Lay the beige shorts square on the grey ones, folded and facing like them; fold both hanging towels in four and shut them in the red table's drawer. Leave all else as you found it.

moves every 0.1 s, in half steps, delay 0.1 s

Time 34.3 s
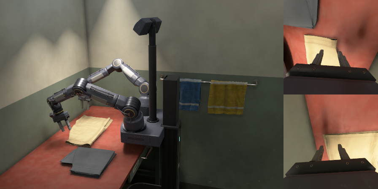C519 R375717800491600503596509472048e450623805 L363716694533594491410534526048e404626662

hold
hold
hold
R502498499
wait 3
R514498489499506498500 L502498503499494503500
R529498478499514498500 L502498511499486505500
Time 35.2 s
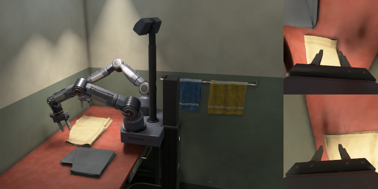C519 R375717800492600503596509472051e451623805 L363716694533594491410534526051e404626662

R547498465499524498500 L500498519497478507500
R559500458496532498500 L497500523496474509500
R561500454496534498500e518468491 L499502526494472510500
R560500452498534497503e516470488 L499500529496470512500
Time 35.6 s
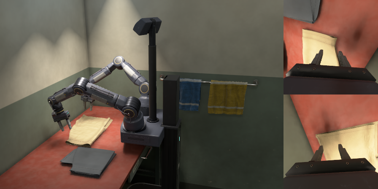C519 R385717792494600502588507454051e455615803 L362716698529596493405529509051e405624664

R556500453498534497500 L499500529496470512500
R553500452498534497500 L499500529496470512503
R552500450498536497500 L498502532494470510500
R547500451496534498500 L498502532496472509500
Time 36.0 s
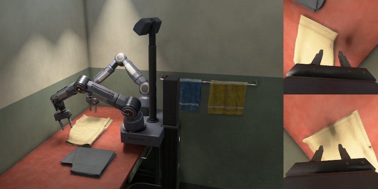C519 R396717782496600502574504433054e457609799 L362717705522597495403521487052e406622668

R543502451495534496500 L499502533497470511500
R539502451497534495500 L499500533496470512500
R534502452498534497500 L497500534496470509500
R530502452499532498503 L498502536496470509500
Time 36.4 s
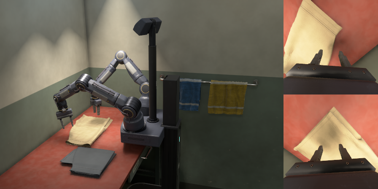C519 R405718772499600501555501416054e458604794 L361717712515599496407513465054e407621674

R527504451499532498500 L501504537498468508503
R526504450500532500500 L504506537499466505500
R524506451500532500500 L503508540499466505500
R522508452500530500500 L506508541500468507504
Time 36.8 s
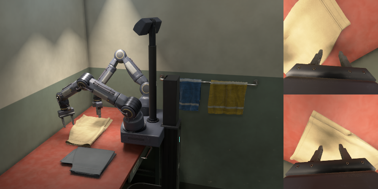C519 R410719762500600501534501406057e456601786 L361719720511599498418508443054e408622680

R522512452500530500500 L508510544500466507500
R522512452500530500500 L508510544500466504500
R521512453500530500500 L509512546500466504500
R519514449498532501504 L513514548500466507500
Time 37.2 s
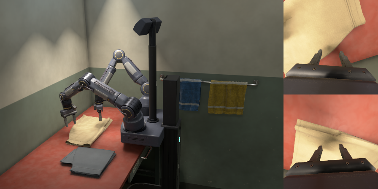C519 R414721751500600501512501401057e453600777 L362721730508600500434505425058e410623687

R517514450498530501500 L513514548500466507500
R516516453500530500500 L513516548499466505503
R512518451500530500500 L512518551499466505500
R509516453500530500500 L514518550499468505500
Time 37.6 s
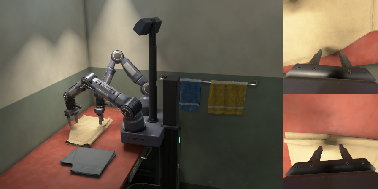C519 R418725741500600500489500401059e450600767 L364725740503600500456501410058e413626696

R507512461500524500500 L511512542500474504500
R504510472500518500500e488508479 L509508530500480504500
R502506485 L506504515
L504500502
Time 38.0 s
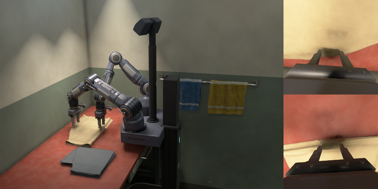C519 R418728734500600500472500404061e448602761 L366728749500600500472500404061e415628702

hold
L502498499
hold
R500504500 L500504500
R498510501 L500510500
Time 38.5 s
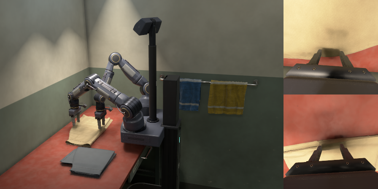C519 R418728734500600500473500404061e448602761 L366728749500600500472500404061e415629702

R497518502 L498518501
R496522500 L496522500
R497524499 L497524499
R497522499 L499522498
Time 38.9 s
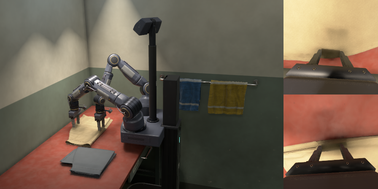C519 R417733734500600500473500404061e445605759 L365733749500600500472500404061e414632703

R500522500 L500522500
R501524502 L500522500
R502520499 L502520499
R502514499 L502514499
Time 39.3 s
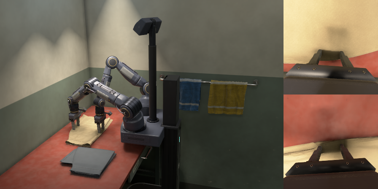C519 R417737734500600500473500404061e442608758 L365738749500600500472500404061e413636704

R504508500
hold
hold
hold
R504506500497502499495 L502504499500500500494
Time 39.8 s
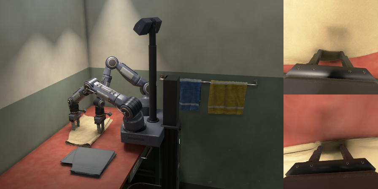C519 R417738734500600501473501404060e442609757 L365738749500600500472500404061e413636704

hold
hold
hold
hold
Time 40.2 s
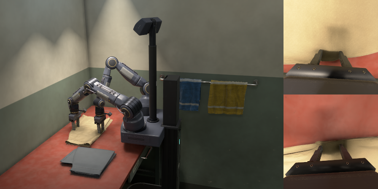C519 R417738734500600500472500404056e442609758 L365738749500600500472500404055e413636704

hold
R504506500500500500493 L503504498500500500493
hold
hold
hold
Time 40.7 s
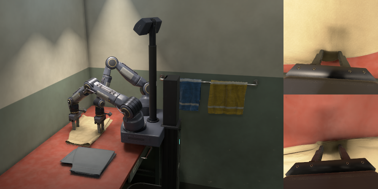C519 R417738734500600501472501404049e442609757 L365738749500600500472500404049e413636704

R504504500498500501493 L502504499500500500494
hold
hold
hold
R502504499500500500494 L503504498500500500493
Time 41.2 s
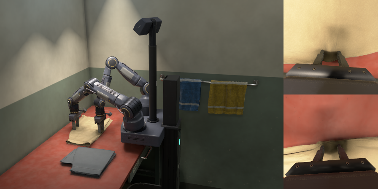C519 R417738734500600500473500404042e442609757 L365738749500600500472500404043e413636704

hold
hold
hold
R502504499498500501493 L503502498500500500493
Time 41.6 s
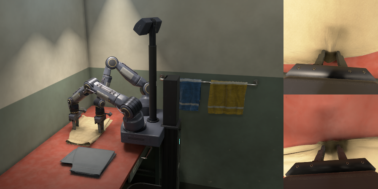C519 R417738734500600501473501404037e442609757 L365738749500600500472500404037e413636704

hold
hold
hold
R502504499500500500493 L502504499500500500494
hold
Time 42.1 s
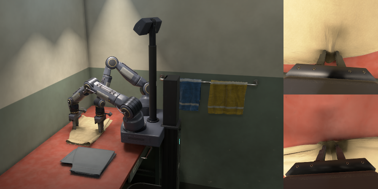C519 R417738734500600500473500404025e442609757 L365738749500600500472500404025e413636704

hold
hold
R503504498500502500493 L502502499500500500493
hold
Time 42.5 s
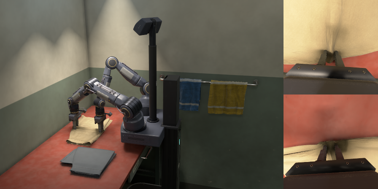C519 R417738734500600501473500404019e442609757 L365738749500600500472500404019e413636704

hold
hold
R502504499497500499493 L503502498500500500493
hold
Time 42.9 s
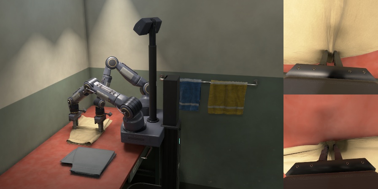C519 R417738734500600500472500404014e442609758 L365738749500600500472500404013e413636704

R502504499500500500500
hold
R503504498500500500494 L502502499500500500494
hold
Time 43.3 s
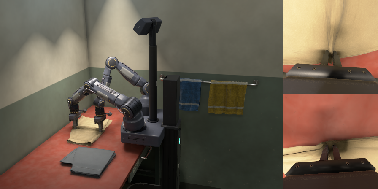C519 R417738734500600500472500404008e442609757 L365738749500600500472500404012e413636704

hold
L503502498500500500494
L503502498500500500494
hold
L502502499
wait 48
R503490501 L502490499
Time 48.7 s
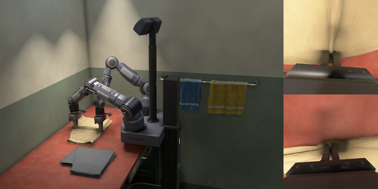C519 R417738734500600500472500404008e442609757 L365738749500600500472500404011e413636704

R504476500 L502476499
R503460498 L502458499
R503448498 L502444499
R503442498 L502440499
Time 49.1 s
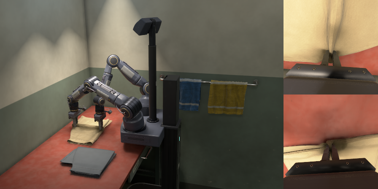C519 R417730734500600500472500404006e446604760 L365730749500600500472500404011e414631702

R504442500 L502440499
R502440499 L502440499
R502440499 L500440500
R503442498 L501442502
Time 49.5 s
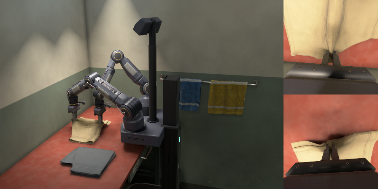C519 R417718734500600500472500404006e454597764 L365718749500600500472500404011e416624700

R503442498 L502440499
R504442500 L502440499
R503440498 L502440499
R505442497 L503440498
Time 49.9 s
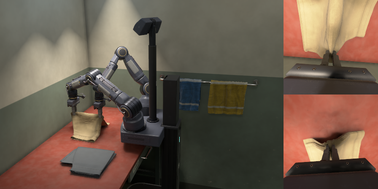C519 R418705734500600500472500404006e462591768 L365705749500600500472500404011e418618699

R506442499 L503440498
R508440498 L504438500
R508442498 L506442499
R508442498 L505440497
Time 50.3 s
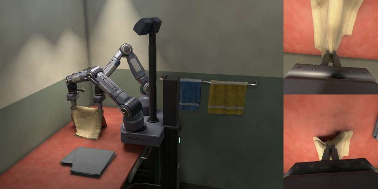C519 R418693734500600500472500404006e469587770 L366693749500600500472500404011e421613697

R508442498 L505440497
R510440497 L506440499
R510442497 L508440498
R510440497 L508438498
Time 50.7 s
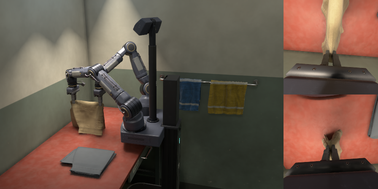C519 R420681733500600500472500404006e477584772 L367681748500600500472500404010e424609695

R508444498 L508442498
R507452496 L508452498
R505466497 L506468499
R503480498 L504484500
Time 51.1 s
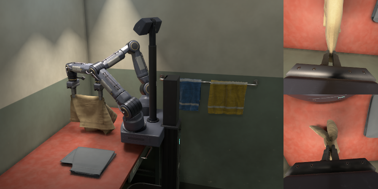C519 R421671733500600500472500404006e481582773 L368671748500600500472500404010e426606695

R502492499500500500495
L503498498
hold
hold
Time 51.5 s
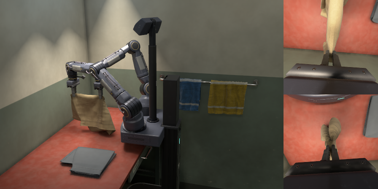C519 R421670733500600500472500404005e482582773 L368670748500600500472500404010e426606694

hold
hold
hold
hold
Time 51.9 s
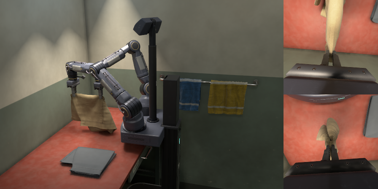C519 R421670733500600500472500404004e482582773 L368670748500600500472500404010e426606694

hold
hold
hold
hold
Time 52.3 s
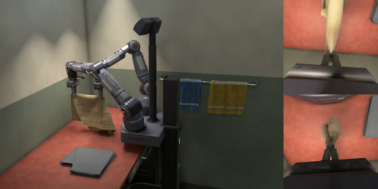C519 R421670733500600500472500404004e482582773 L368670748500600500472500404010e426606694

hold
L502498499
hold
hold
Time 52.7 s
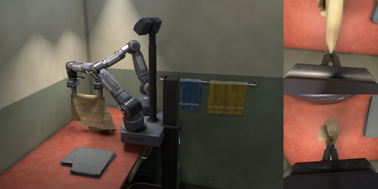C519 R421670733500600500472500404004e482582773 L368670748500600500472500404010e426606694

hold
hold
hold
hold
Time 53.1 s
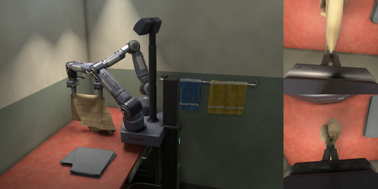C519 R421670733500600500472500404004e482582773 L368670748500600500472500404010e426606694

hold
hold
hold
hold
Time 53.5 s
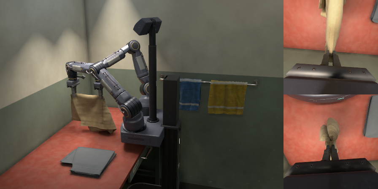C519 R421670733500600500472500404004e482582773 L368670748500600500472500404010e426606694

hold
hold
hold
hold
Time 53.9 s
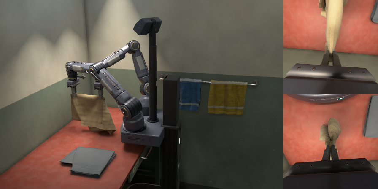C519 R421670733500600500472500404004e482582773 L368670748500600500472500404010e426606694

hold
hold
hold
hold
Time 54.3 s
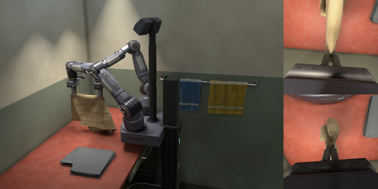C519 R421670733500600500472500404004e482582773 L368670748500600500472500404010e426606694

hold
hold
hold
hold
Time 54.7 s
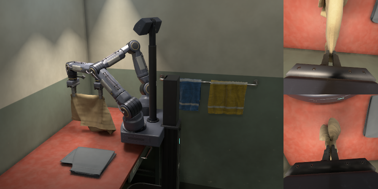C519 R421670733500600500472500404004e482582773 L368670748500600500472500404010e426606694

hold
hold
hold
hold
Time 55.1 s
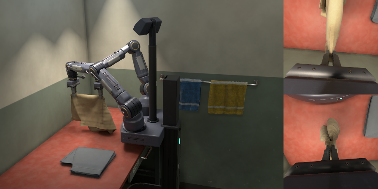C519 R421670733500600500472500404004e482582773 L368670748500600500472500404010e426606694

hold
hold
hold
hold
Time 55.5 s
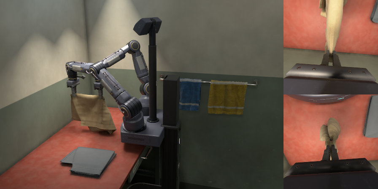C519 R421670733500600500472500404004e482582773 L368670748500600500472500404010e426606694

hold
hold
hold
hold
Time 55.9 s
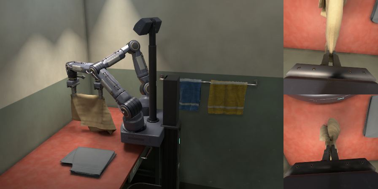C519 R421670733500600500472500404004e482582773 L368670748500600500472500404010e426606694

hold
hold
hold
hold
